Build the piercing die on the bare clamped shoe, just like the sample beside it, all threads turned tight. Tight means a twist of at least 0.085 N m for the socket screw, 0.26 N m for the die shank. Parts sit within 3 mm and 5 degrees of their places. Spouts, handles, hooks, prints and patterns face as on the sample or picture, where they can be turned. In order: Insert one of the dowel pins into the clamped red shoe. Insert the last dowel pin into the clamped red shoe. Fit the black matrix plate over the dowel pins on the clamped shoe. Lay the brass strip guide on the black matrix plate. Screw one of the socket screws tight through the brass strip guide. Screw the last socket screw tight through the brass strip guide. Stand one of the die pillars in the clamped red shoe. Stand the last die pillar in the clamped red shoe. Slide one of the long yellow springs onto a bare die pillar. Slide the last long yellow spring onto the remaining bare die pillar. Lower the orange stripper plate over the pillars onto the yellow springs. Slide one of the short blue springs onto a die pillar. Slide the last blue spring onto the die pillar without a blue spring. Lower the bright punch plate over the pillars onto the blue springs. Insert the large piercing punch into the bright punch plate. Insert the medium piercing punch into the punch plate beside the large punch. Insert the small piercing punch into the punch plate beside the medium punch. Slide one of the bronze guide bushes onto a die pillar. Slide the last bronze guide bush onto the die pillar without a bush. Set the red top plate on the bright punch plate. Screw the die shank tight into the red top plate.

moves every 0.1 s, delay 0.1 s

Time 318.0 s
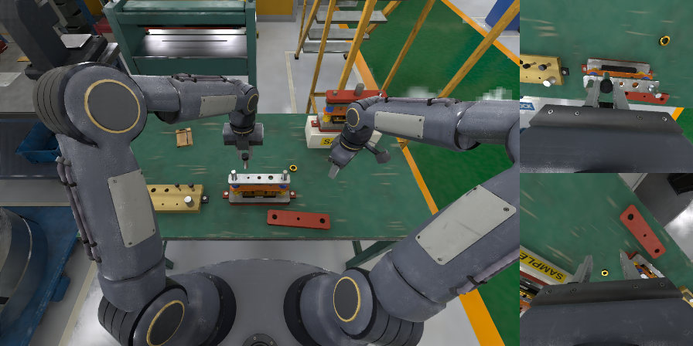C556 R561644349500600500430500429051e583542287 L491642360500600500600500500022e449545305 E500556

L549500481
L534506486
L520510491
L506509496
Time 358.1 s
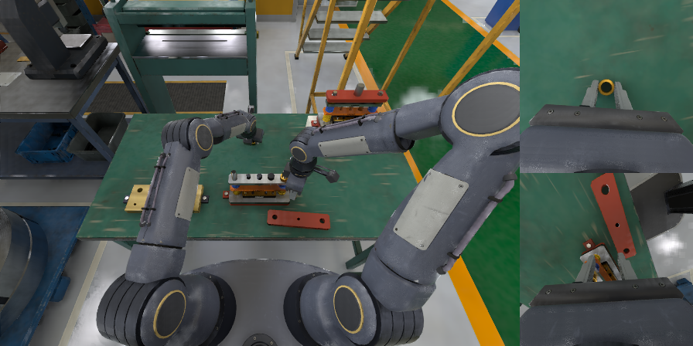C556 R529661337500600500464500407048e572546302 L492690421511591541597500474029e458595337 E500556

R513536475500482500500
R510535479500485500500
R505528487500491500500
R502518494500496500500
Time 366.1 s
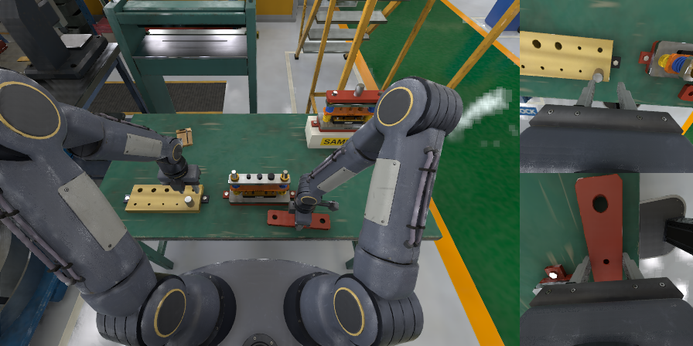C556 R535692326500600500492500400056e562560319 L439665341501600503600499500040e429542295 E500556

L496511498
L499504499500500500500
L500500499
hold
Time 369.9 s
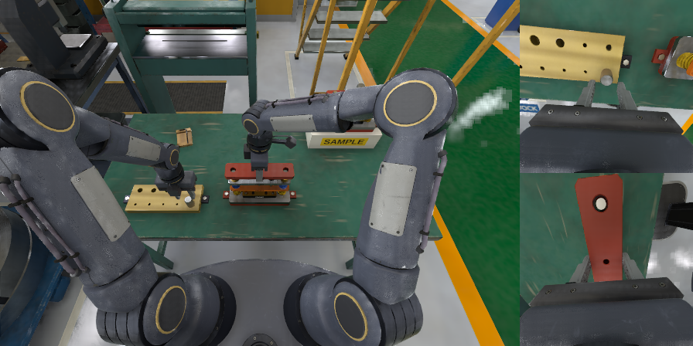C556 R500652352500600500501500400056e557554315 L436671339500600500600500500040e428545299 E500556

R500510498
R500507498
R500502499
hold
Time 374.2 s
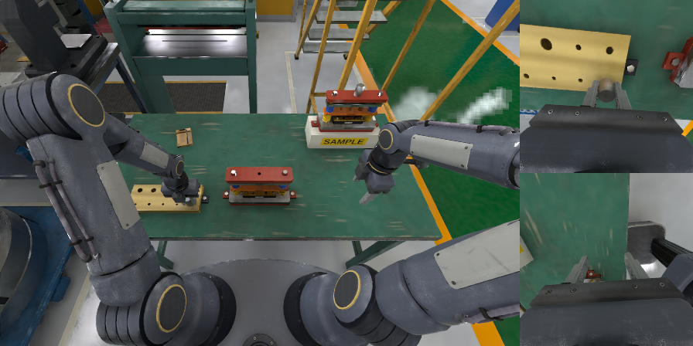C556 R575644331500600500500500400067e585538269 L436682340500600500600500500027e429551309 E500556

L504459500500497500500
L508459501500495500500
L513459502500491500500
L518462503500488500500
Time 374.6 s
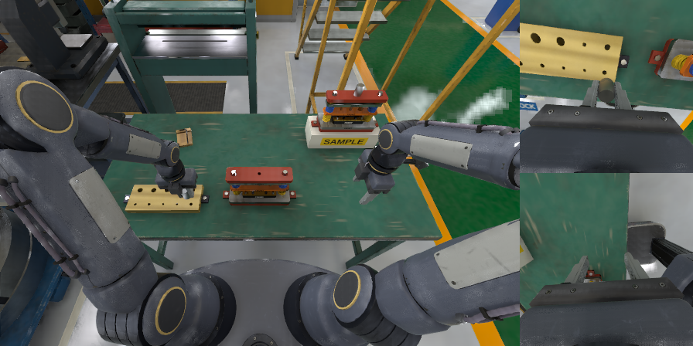C556 R575644331500600500501500400067e585538270 L437667340500600500600500504027e429543297 E500556

L525463504500484500500
L531466505500480500500
L537473507500475500500
L542478508500472500500
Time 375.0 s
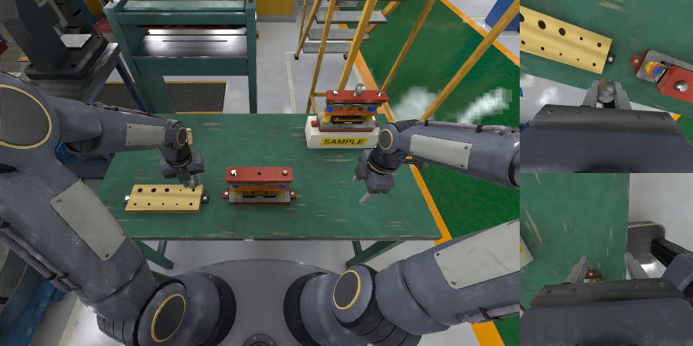C556 R575644331500600500500500400067e585538270 L447652342500600500597500526027e433537288 E500556

L546484508500469500500
L548488508500468500500
L549492508500467499500
L548494509501468499500
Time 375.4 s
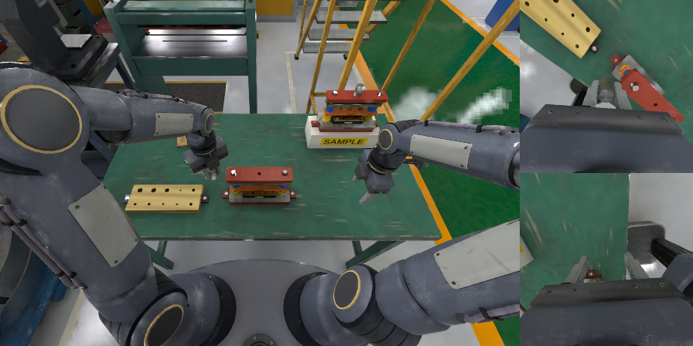C556 R575644331500600500500500400067e585538270 L466645346499600500577501564027e443536290 E500556

L548496509501467500500
L547498508500468500500
L547501508500468500500
L544504508501470499500
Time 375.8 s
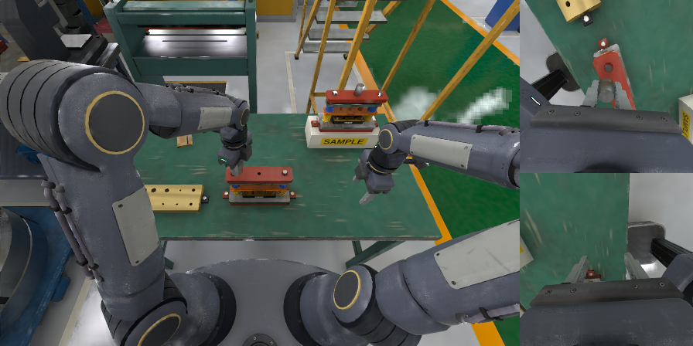C556 R575644331500600500500500400067e585538270 L488643350500600500535501594027e462539294 E500556

L531508505501479499500
L516510502500488499500
L506507500500494500500
hold
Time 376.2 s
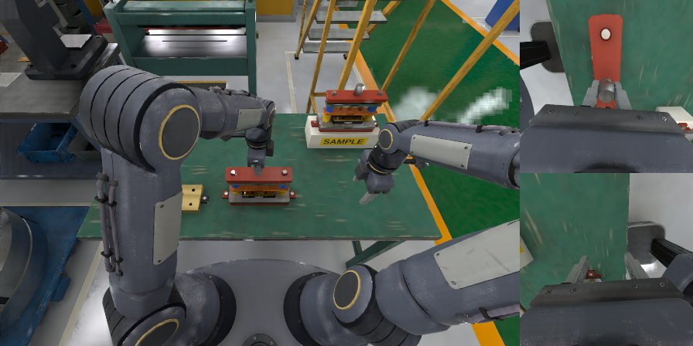C556 R574645331500600500501500400067e585538270 L499647352500600500510500599027e470542296 E500556

hold
hold
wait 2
L498499500
hold
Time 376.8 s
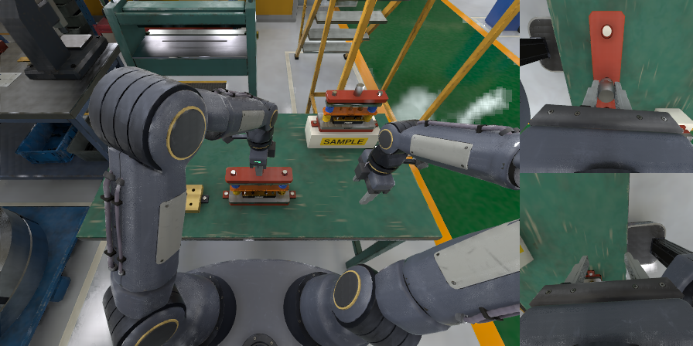C556 R575644331500600500500500400067e585538269 L500648352500600500508500600027e471542296 E500556

L498499499
hold
hold
L499502499
L498506499
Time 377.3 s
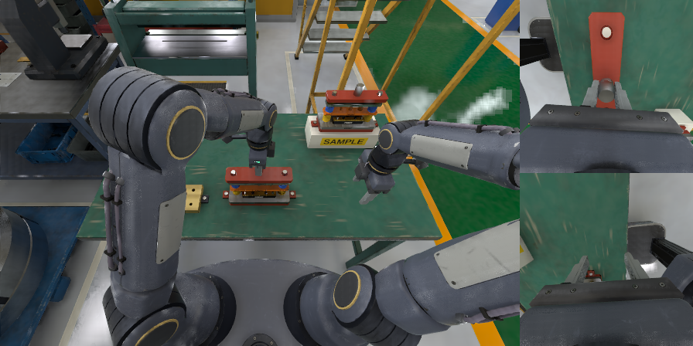C556 R575644331500600500500500400067e585538270 L499648353500600500508500600027e471543296 E500556

L498508499
L499507499
L499504498
hold
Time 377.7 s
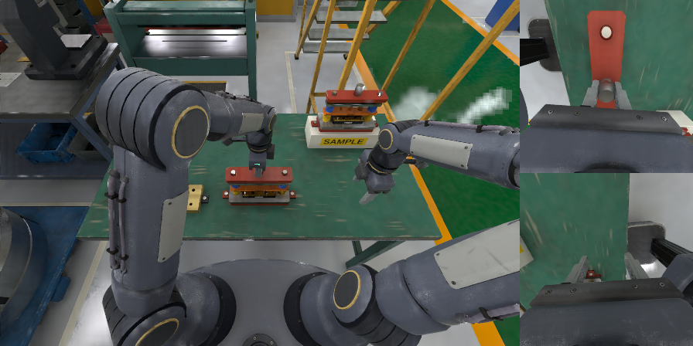C556 R575645331500600500500500400067e585538270 L499651353500600500508500600027e471544297 E500556

hold
L498501499500522500500
L498501499500544500500
L498500499500555500500
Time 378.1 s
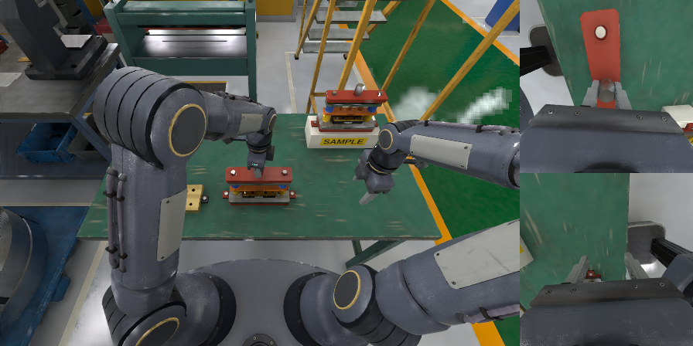C556 R574645331500600500500500400067e585538270 L499651353500600500527500596027e470544298 E500556

L498500499500555500500
L498500499500555500500
L498500499500555500500
L498500499500554500500
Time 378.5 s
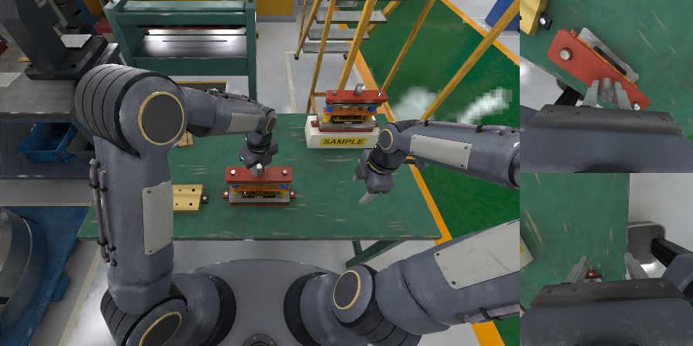C556 R575645331500600500500500400067e585538270 L499651353500600500587500549027e463544302 E500556

L498500499500554500500
L498500499500555500500
L498500499500556500500
L498499499500554500500
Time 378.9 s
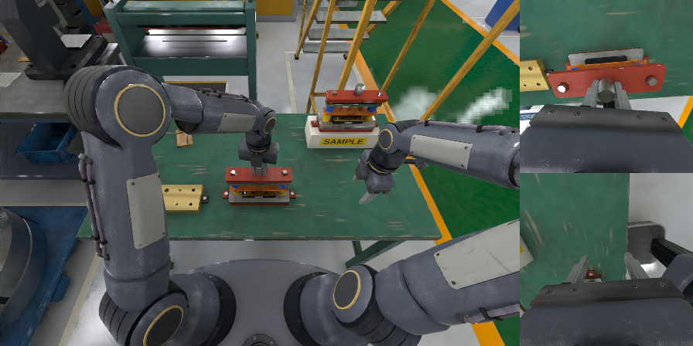C556 R575645331500600500500500400067e585538270 L499651353500600500593500464027e455546306 E500556

L498499499500554500500
L498499499500554500500
L498499499500555500500
L498499499500555500500
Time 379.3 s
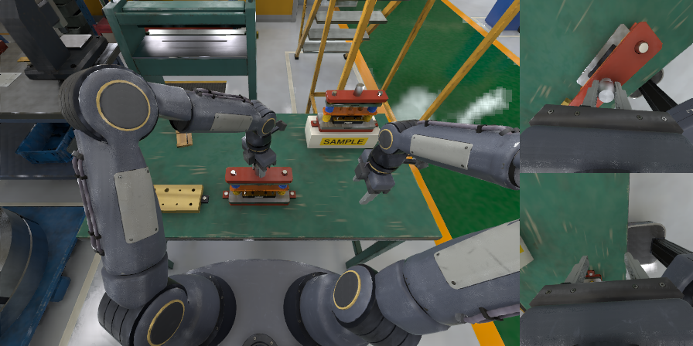C556 R575644331500600500500500400067e585538269 L499651352500600500551500414027e450548309 E500556

L498499499500556500500
L498499499500555500500
L498499499500554500500
L498499499500555500500
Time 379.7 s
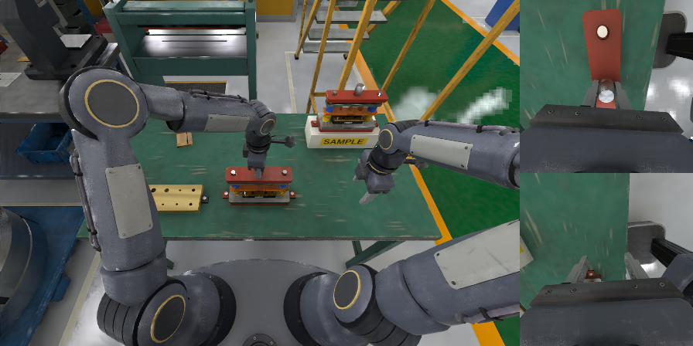C556 R575644331500600500500500400067e585538269 L499651352500600500466500406027e443553313 E500556

L498499499500554500500e486512510
L499499499500555500500
L499499499500554500500
L499499499500555500500
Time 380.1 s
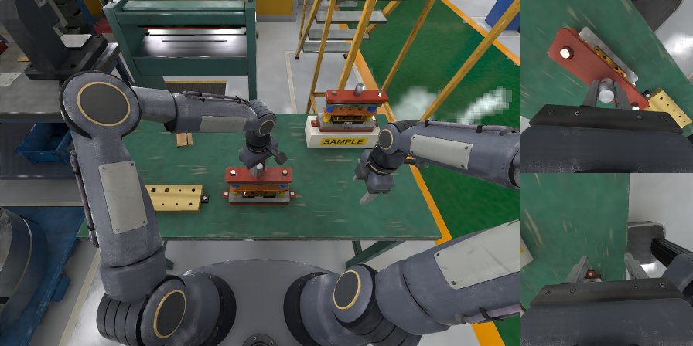C556 R575644331500600500500500400067e585538269 L499651352500600500415500448027e440556316 E500556

L499499499500555500500
L499499499500555500500
L499499499500554500500
L499499499500554500500
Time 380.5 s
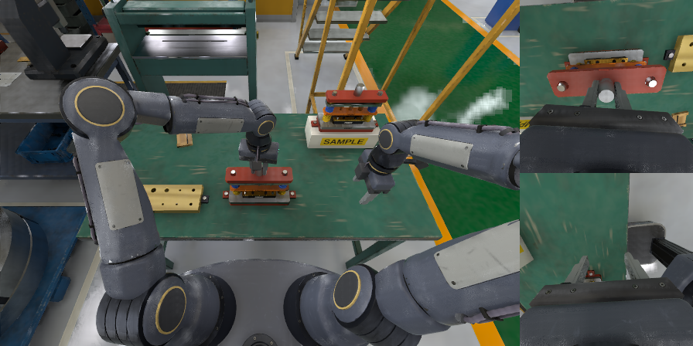C556 R575644331500600500500500400067e585538269 L499651352500600500405500532027e434562320 E500556

L499499499500551500510
L499499499500533500508
L499499499500514500500
hold
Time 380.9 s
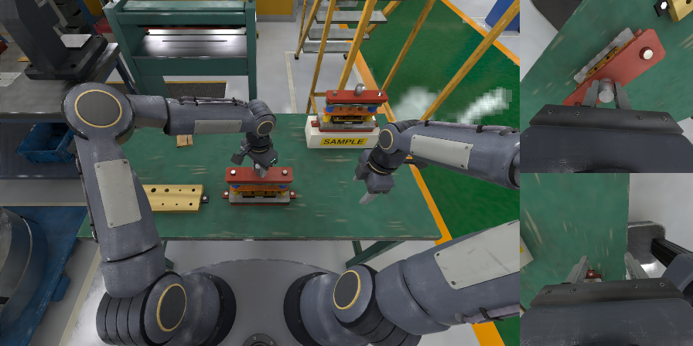C556 R575644331500600500500500400067e585538269 L499651352500600500432500573027e432565322 E500556

hold
hold
L499500499500496500500
L499500499500476500500
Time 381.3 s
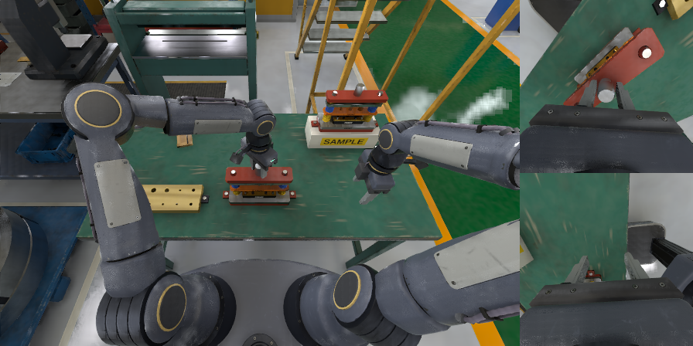C556 R575644331500600500500500400067e585538269 L499651353500600500431500572035e432565322 E500556

L499499499500455500500e505492496
L500498498501444500500
L500499498500442500500
L500499499500441500500
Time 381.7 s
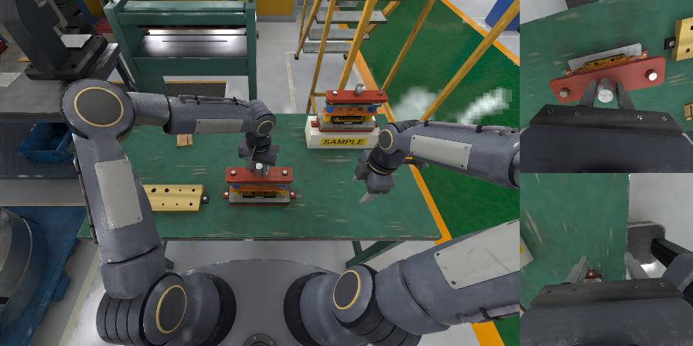C556 R575645331500600500500500400067e585538269 L499651352500600500402500520035e434562320 E500556

L499499500500442500500
L499499499501441500500
L499499499501441500500
L500499498500442500500
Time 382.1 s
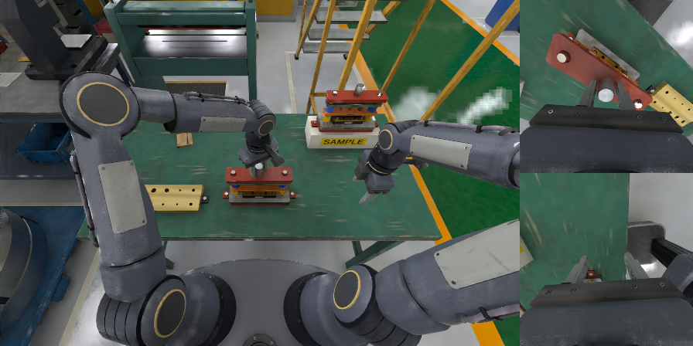C556 R575645331500600500500500400067e585538270 L499651352500600500420500441035e439557317 E500556

L500499499500442500500
L499499499500442500500
L499499499500441500500
L499499499500442500500
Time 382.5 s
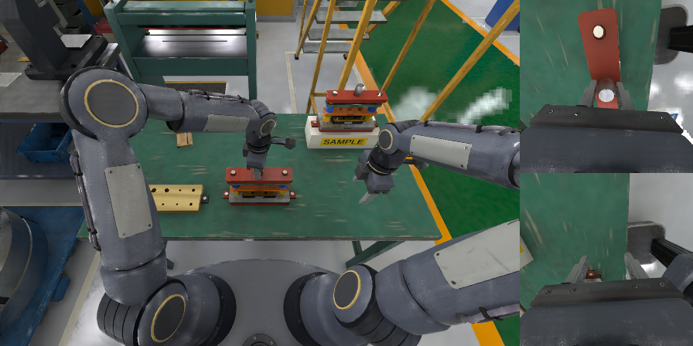C556 R575645331500600500500500400067e585538270 L499651352500600500489500401035e445552313 E500556

L499499499500441500500
L499499499500441500500
L499499499500442500500e512495493
L500499499500442500500
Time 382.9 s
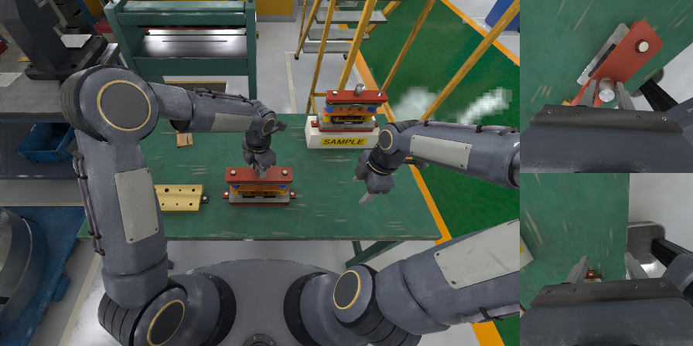C556 R575645331500600500500500400067e585538270 L499651353500600500566500425035e450548309 E500556

L499500499500441500500
L499500499501442500500
L499499499501441500500
L499499498500443500500
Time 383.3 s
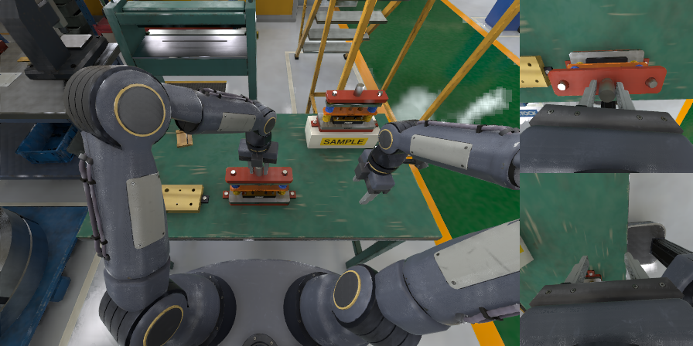C556 R575645331500600500500500400067e585538270 L499651353500600500600500498035e456546306 E500556

L499499499500442500500
L500500499500442500500
L500500499500442500500
L499499499500441500500
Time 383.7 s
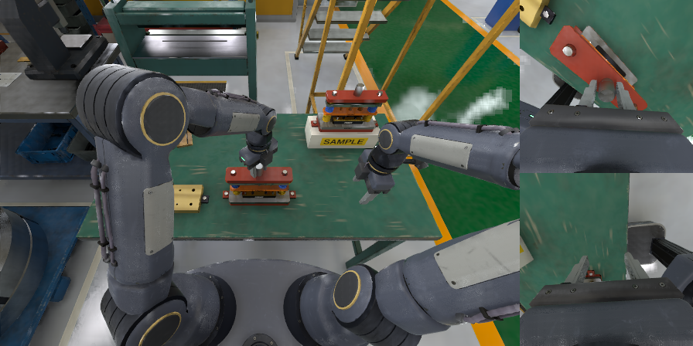C556 R575645331500600500500500400067e585538270 L499651352500600500569500573035e464544301 E500556

L499499499501442500500
L499499499501443500500
L499500499500442500500
L499499499500442500500
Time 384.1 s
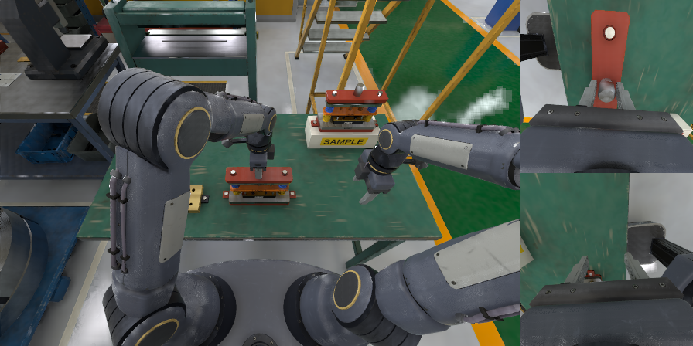C556 R575645331500600500500500400067e585538270 L499651353500600500482500598035e474544296 E500556

L499499499500443500500
L499500498500442500500
L499500499500446500500e530507487
L499499499501466500500
